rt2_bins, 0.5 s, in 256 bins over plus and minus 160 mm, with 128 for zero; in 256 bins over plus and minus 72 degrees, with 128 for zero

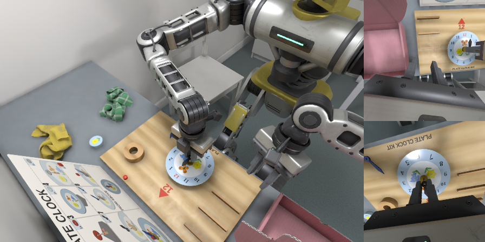R 425 -50 789, 0 0 -100, -7 100 0, 14. L 390 144 880, 30 -7 -95, -23 -97 0, 35. Base. Camera 693 193 1387, -44 -46 -77, -72 70 -1

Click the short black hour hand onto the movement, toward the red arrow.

0 129 128 125 128 128 128 255 128 128 128 128 128 128 175 128 128 128
